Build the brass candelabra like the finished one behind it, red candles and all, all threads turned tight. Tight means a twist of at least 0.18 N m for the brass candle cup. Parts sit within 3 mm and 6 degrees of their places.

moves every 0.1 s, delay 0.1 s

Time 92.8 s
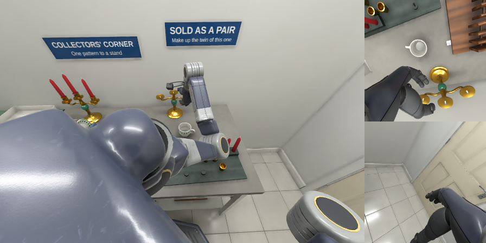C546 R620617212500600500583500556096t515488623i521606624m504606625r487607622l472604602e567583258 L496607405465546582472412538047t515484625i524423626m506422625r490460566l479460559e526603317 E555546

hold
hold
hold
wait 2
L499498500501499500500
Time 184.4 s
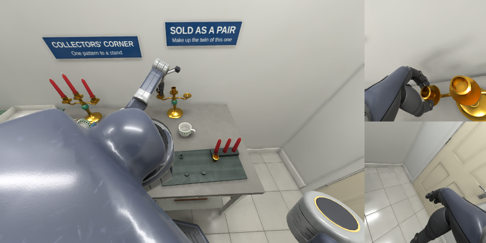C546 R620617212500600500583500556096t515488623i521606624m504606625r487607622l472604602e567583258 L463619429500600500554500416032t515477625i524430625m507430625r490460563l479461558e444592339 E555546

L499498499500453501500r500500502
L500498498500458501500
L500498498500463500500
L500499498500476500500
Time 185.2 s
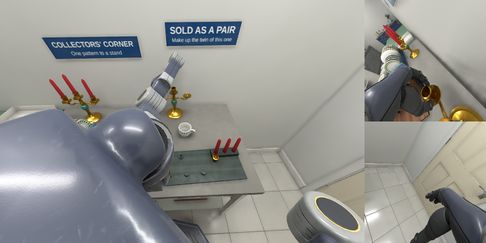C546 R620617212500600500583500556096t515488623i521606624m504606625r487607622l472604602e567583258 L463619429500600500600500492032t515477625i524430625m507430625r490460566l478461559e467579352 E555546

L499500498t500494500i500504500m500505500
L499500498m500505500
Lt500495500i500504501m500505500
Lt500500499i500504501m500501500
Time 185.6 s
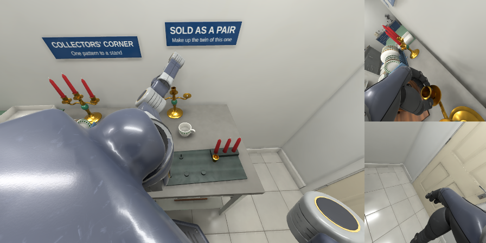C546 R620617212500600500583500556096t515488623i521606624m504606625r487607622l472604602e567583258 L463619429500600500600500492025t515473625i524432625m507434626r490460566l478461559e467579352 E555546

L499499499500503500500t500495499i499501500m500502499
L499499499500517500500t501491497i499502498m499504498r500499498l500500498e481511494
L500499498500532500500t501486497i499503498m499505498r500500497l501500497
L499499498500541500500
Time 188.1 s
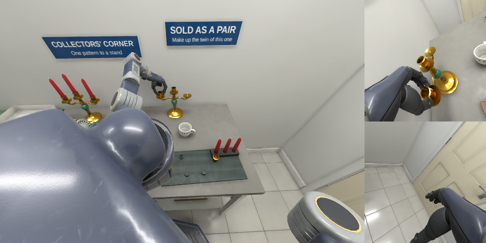C546 R621617212500600500583500556096t515488623i521606624m504606625r487607622l472604602e568583258 L463619429500600500409500459023t513473624i524434625m506434626r490457556l478458551e446575346 E555546

L499499498500476501500t500503500i500496500m500496500
L500499498501471500500
L499499498501465500500t500502500i500499500
L500499498500459500500t501502500m500499500r500502502l500501501
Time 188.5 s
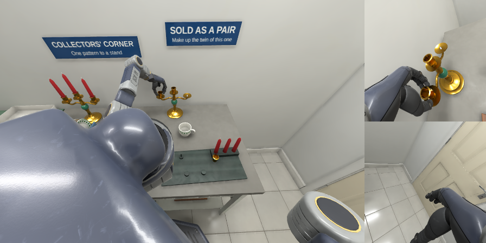C546 R621617212500600500583500557096t515488623i521606624m504606625r487607622l472604602e568583258 L463619429500600500429500429030t513475625i524430625m506430626r490458556l478458551e439584340 E555546

L501499499500454500500i500500501r500503503l501503503e499523486
L501499499501451500500i500499500r500501506
L500499499501450500500t501500500l501501505
L500499499500450500500t501500500r500500503l500500503
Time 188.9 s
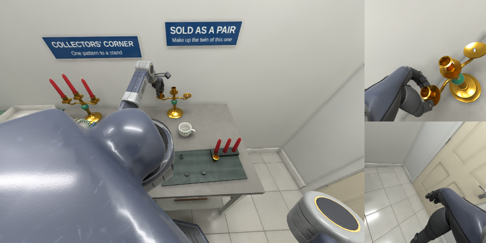C546 R621617212500600500583500556096t515488623i521606624m504606625r487607622l472604602e568583258 L463619429499600500491500400032t514477624i524430625m506430626r490460560l479461554e437594333 E555546

L500499499500450500500r500500502l500501503
L500498499500450500500r500500502l500501503e524489521
L499498499500450500500r500499503
L499499499500450500500r500500502
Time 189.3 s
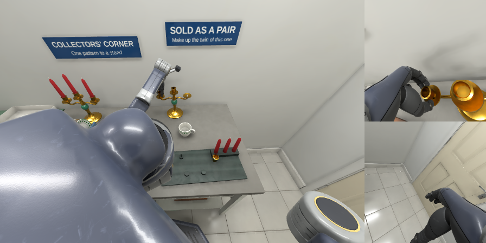C546 R620617212500600500583500557096t515488623i521606624m504606625r487607622l472604602e567583258 L463619429500600500561500421032t515477624i524430625m506430626r490460564l478461558e445593339 E555546

L500499498499453500500r500500502l500499501
L500499497499458500500
L500499498500463501500
L500499498500476501500
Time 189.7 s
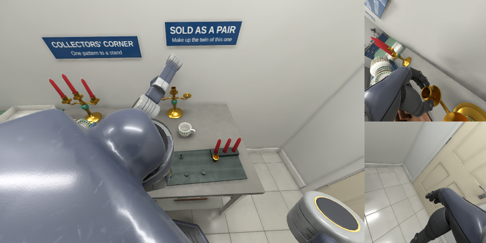C546 R620617212500600500582500557096t515488623i521606624m504606625r487607622l472604602e567583258 L463619429500600500597500477032t515477624i524430625m506430626r490460566l478461559e461585349 E555546

L501498497500490500500
hold
L499499498
Lt500497500i500502500m500503500
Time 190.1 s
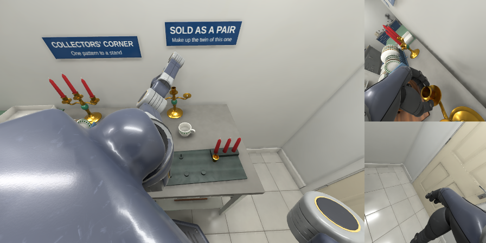C546 R620617212500600500583500556096t515488623i521606624m504606625r487607622l472604602e567583258 L463619429500600500600500492032t515477624i524430625m506430626r490460566l478461559e468580352 E555546

Lt500495500i500504500m500506500
Lt500495500
Lt501500500i500504500m500506500
Lt500501500i500504501m500501500
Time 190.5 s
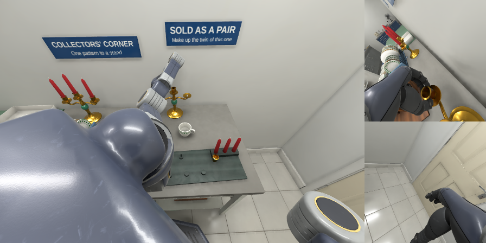C546 R620617212500600500583500556096t515488623i521606624m504606625r487607622l472604602e567583258 L463619429500600500600500492025t515474625i524433625m506435626r490460566l478461559e468580352 E555546

Lt500498499i500499500m500502499
Lt500492498i500501499m500503498r500500499
Lt501489497i499502498m500504498r500500497l501500497
L500499498500501500500t501490498
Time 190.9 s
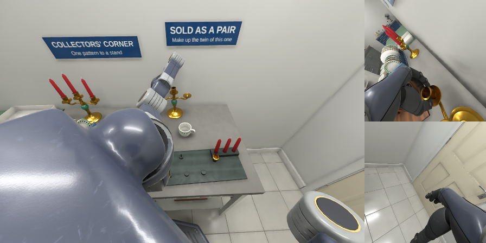C546 R620617212500600500583500556096t515488623i521606624m504606625r487607622l472604602e567583258 L463619429500600500600500492024t515474624i524434625m506436625r490460566l478461559e468580352 E555546

L500498498500514500500r500500497e484509495
L499498499500529500500i500503500r500500497l501500498
L499498499500539500500i500504499m500505498l500500498
L499499498500545500500t500491498r500500497l500500498
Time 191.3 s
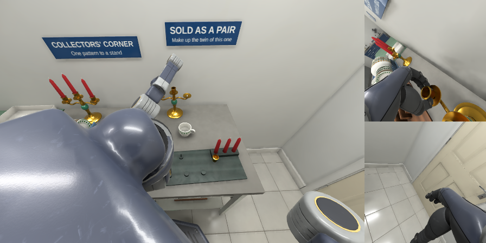C546 R620617212500600500582500557096t515488623i521606624m504606625r487607622l472604602e567583258 L463619429500600500593500463023t515472624i523433625m506435625r490460562l479460556e461584349 E555546

L500499498500548499500t500490498i499504499m500506498r500500497l500500498e462520475
L500498499500549499500t500489497i499505499l500499498
L500498499500550500500r500499497l500499498
L500499498500550500500l500499498e477506482
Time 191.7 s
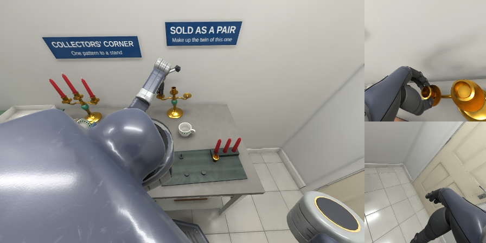C546 R620617212500600500582500557096t515488623i521606624m504606625r487607622l472604602e568583258 L463619429500600499545499411022t516472624i523434625m507436625r491460559l479460553e445593339 E555546

L501499498500550500500
L501499498500550500500t499490498r499499499l500499499
L501499498500550499500
L501499498500550499500
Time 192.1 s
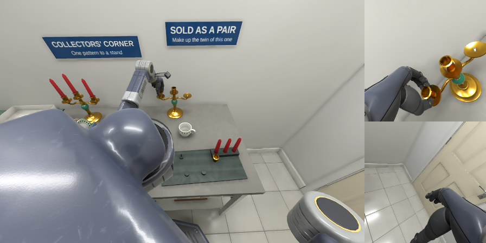C546 R621617212500600500582500557096t515488623i521606624m504606625r487607622l472604602e568583258 L463619429499600500472499404022t515472624i523433625m507435625r490459557l478459551e438594334 E555546

L501498497500547500500r500498499
L501498497500539500500
L500499497500533500500
L500499497500529500500
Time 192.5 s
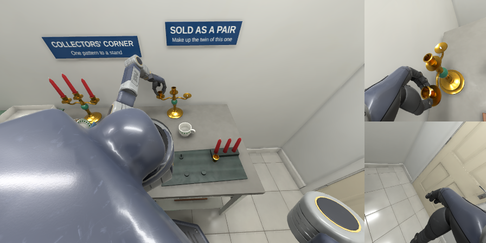C546 R621617212500600500582500557096t515488623i521606624m504606625r487607622l472604602e568583258 L463619429500600500420500439022t514472624i523434625m507435626r490457556l478458551e441585340 E555546

L501498497500518500500
hold
hold
hold
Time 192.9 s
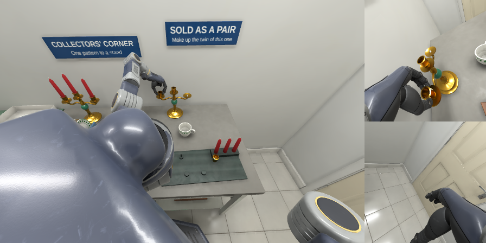C546 R621617212500600500583500556096t515488623i521606624m504606625r487607622l472604602e568583258 L463619429500600500409500458022t514472624i523434625m507435626r490457556l478458551e446576346 E555546

Lt501494499i500502500m500503499
L500499497500497500500t500501500i500501500m500501500
L500499497500486500500t500502500i500498500m500498500
L499499497500475501500t500503500i500497500m500497500e480526480
L499499497500469500500t500503500i500495500m500496500
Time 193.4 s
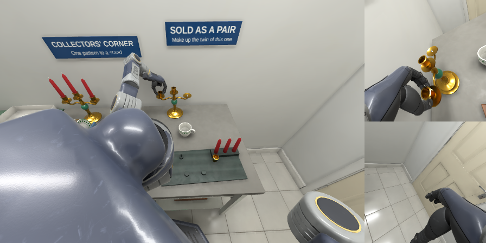C546 R621617212500600500583500556096t515488623i521606624m504606625r487607622l472604602e568583258 L463619429500600500413500450025t513474625i524434625m507435626r490457556l478458551e444580344 E555546

L499499498500463500500
L500499498500456500500i500499500m500498500
L501499499500451500500i500501500
L501499499501450500500t501501500r500501502l500501502e500510494
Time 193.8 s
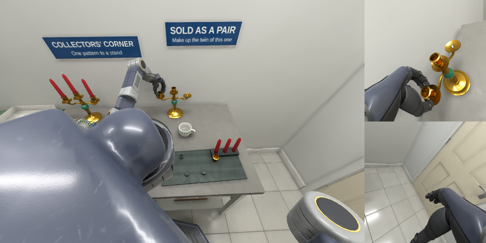C546 R621617212500600500583500556096t515488623i521606624m504606625r487607622l472604602e568583258 L463619429499600500453499412032t513477625i524429625m507430626r490457556l478458551e437591335 E555546

L501499499501450500500m500499499r500502506l500501503
L500499499500450499500t502500500i500499500r500501504l501503504
L500499499500450500500r500501503l501501505
L499499499500450500500r500502504e526488522
